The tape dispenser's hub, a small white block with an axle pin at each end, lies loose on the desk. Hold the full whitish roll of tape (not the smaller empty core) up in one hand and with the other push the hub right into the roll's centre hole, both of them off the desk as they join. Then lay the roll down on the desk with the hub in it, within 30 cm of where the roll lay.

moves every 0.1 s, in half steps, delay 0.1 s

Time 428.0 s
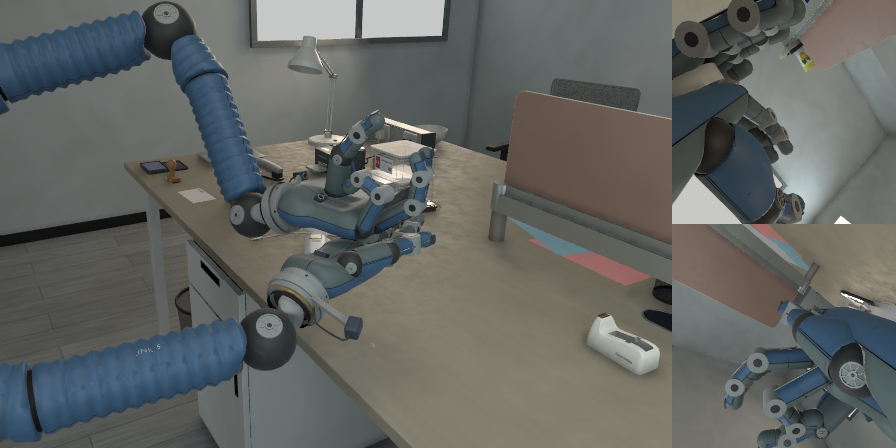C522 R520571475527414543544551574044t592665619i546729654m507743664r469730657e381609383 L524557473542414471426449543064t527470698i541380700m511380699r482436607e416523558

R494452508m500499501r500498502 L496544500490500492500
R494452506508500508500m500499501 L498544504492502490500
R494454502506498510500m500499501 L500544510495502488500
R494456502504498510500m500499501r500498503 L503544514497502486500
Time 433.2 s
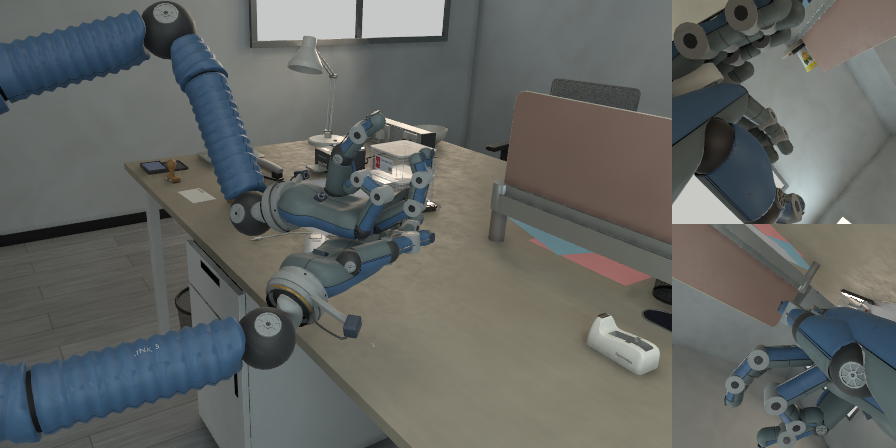C522 R519570475527414543544551574044t592665619i546729654m507742662r470733652e381610383 L524557473543414470426448543064t527470698i541380700m511380699r482436607e415523558

Rm501500500r500497505
Rm501499502
Rm501501500r500494507
Rm500499503r500494507
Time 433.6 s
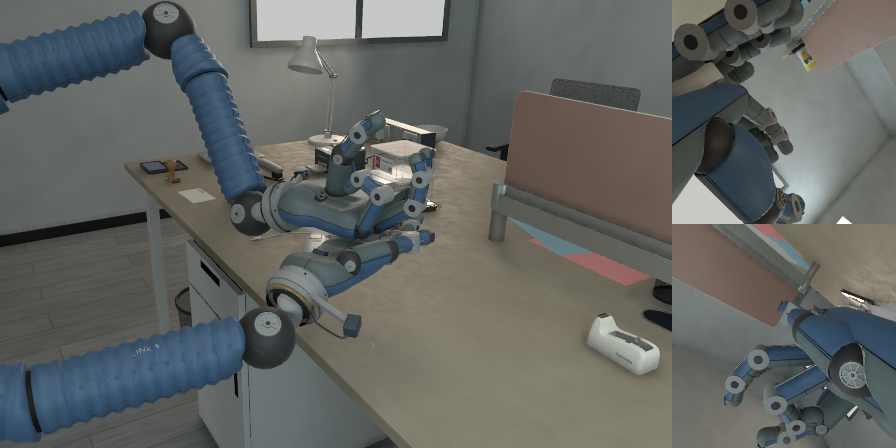C522 R519570475527414543544551574044t592665619i546729654m508743661r469735651e381610383 L524557473543415470426448543064t527470698i541380700m511380699r482436607e415523558

Rm500499503r500494507
Rm500497505r499494507
hold
Rm500497505
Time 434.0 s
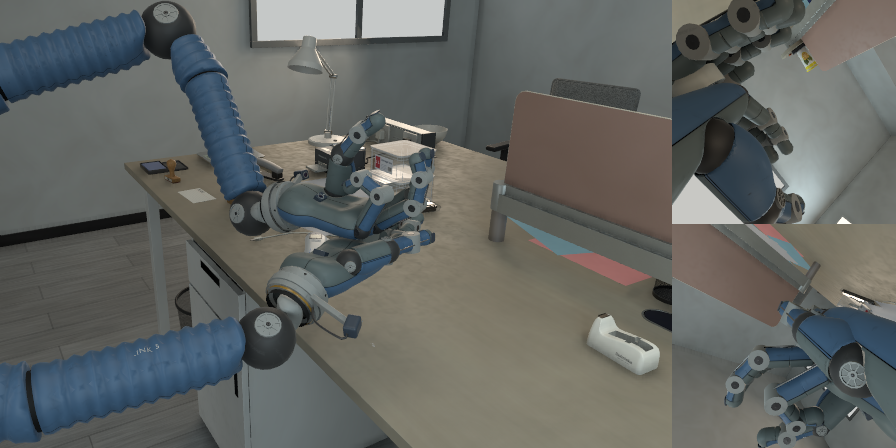C522 R519570474527414543544550574045t592665619i546729654m508745661r470732654e381610383 L524557473543415470426448543064t527470698i541380700m511380699r482436607e415523558

R498466502504498508500m500497505 L498538506497500488500
R496474500502498506500m500498504 L498528502498500492500
R496484498500498506500m500498503 L498510500500500494500
R496496496498498504500m500499502 L500494500502500498500
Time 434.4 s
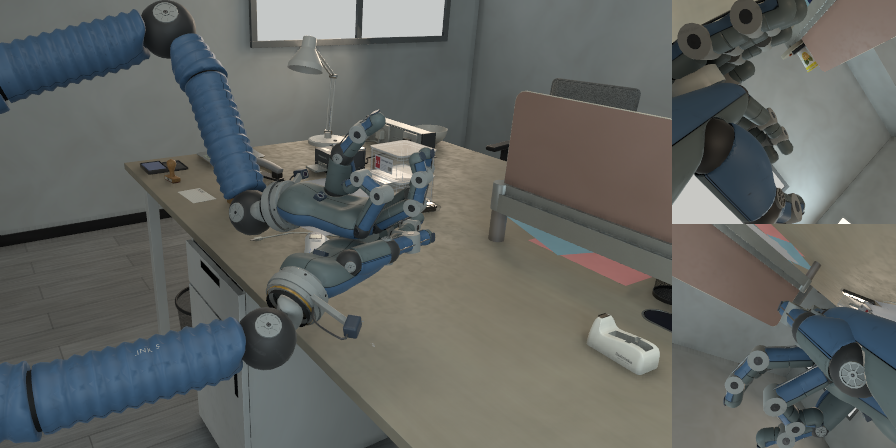C522 R519570474526413543545550574045t592665619i546729654m508745662r469729657e381610383 L524557473543415470427447543064t527470698i541380700m511380699r482436607e415522558

R496502496m500497504r500499501 L500480500
R498508496m500496504 L498470500
Rm500494506r500501499 L498464500498500492500
Rm500495504r500502498 L498460498
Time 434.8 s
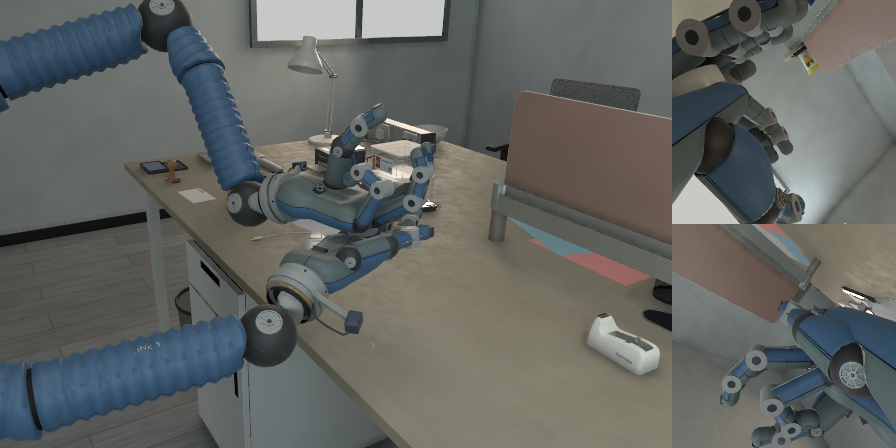C522 R518568475525413543544549575045t592665619i546729654m508744665r469727659e381609383 L524554472545416469428445542064t527470698i541380700m511380699r482436607e414519559

Rm500503496r500503496 L498462496
Rm500505494 L496466496
Rr500502498 L496468496t500501500
hold
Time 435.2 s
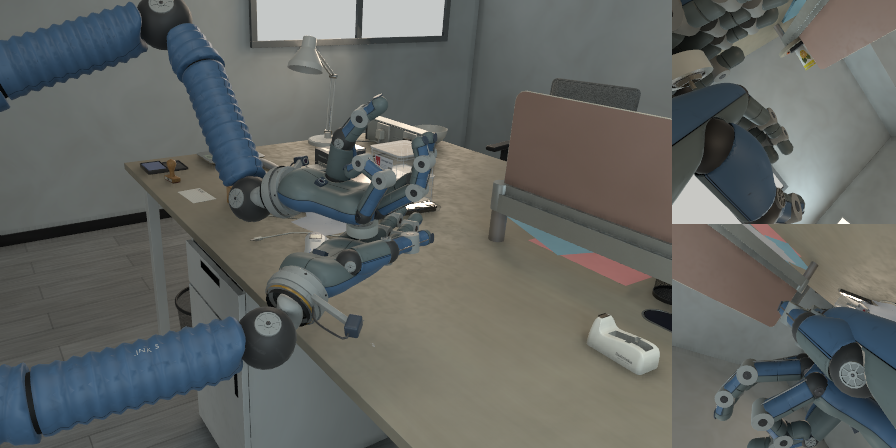C522 R519570475527414543543551574044t592665619i546729654m508743664r469730656e381610382 L525551473544415470427447543063t527469698i541380700m511380699r482436607e413519560

hold
hold
L498496498
hold
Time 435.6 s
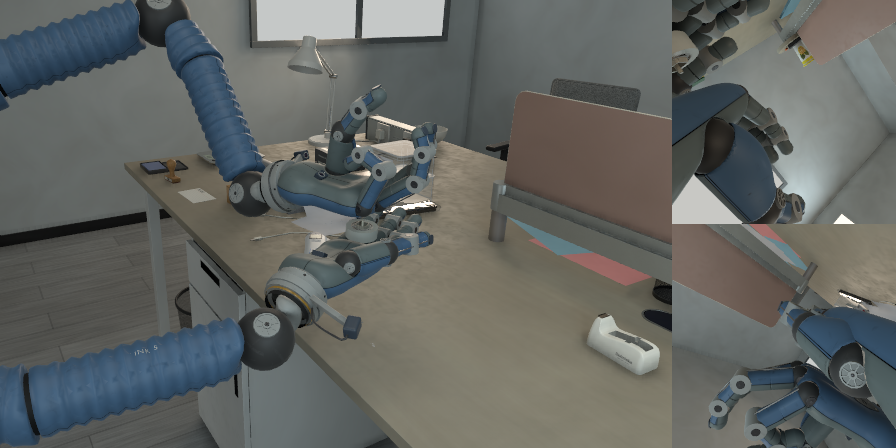C522 R519571474527414543543551574045t592665619i546729654m508744662r469731655e381610382 L524548472542415470426448543064t527470698i541380700m511380699r482436607e413517560

hold
hold
hold
R496496498 L498496500
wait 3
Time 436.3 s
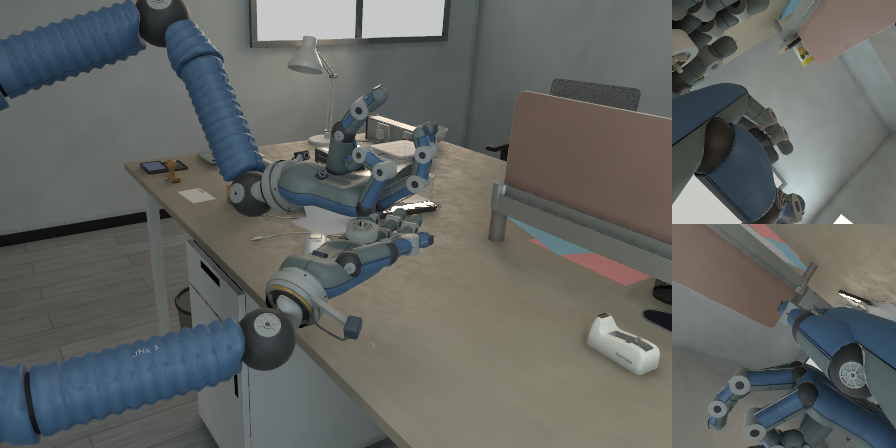C522 R519571475527414544543552574045t592665619i546729654m508744662r469731655e381610382 L525548472543415470426448543064t527470698i541380700m511380699r482436607e413517560

hold
L492494492508500496500
L487494485516500489500e509496480
L481492475527500483500
L478492467535502478500
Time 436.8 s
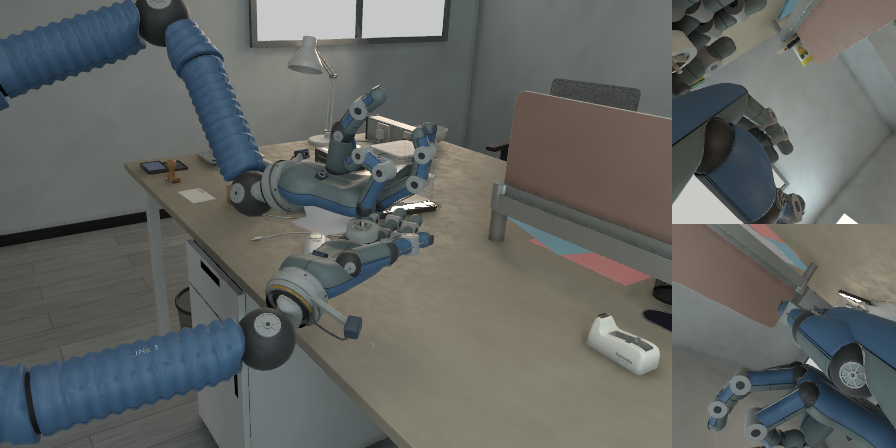C522 R519571475528414544543552574045t592665619i546729654m508744662r469731655e381610382 L524548471541415467425448541064t527470698i541380700m511380699r482436607e413517560

L476490461539502476500
L476490461541502474500
L474488463541502474500
L474488463543502474500
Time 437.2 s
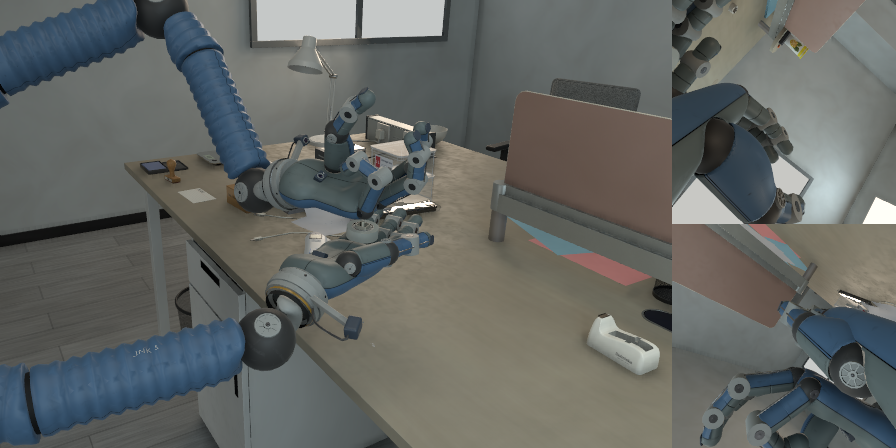C522 R519571474528414544543551574045t592665619i546729654m508744662r469731655e381610382 L520547465530419449419451531064t527470698i541380700m511380699r482436607e413512556

L474486465543502474500
L476486465543502474500
L476482467541504474500
L478480469541504474500
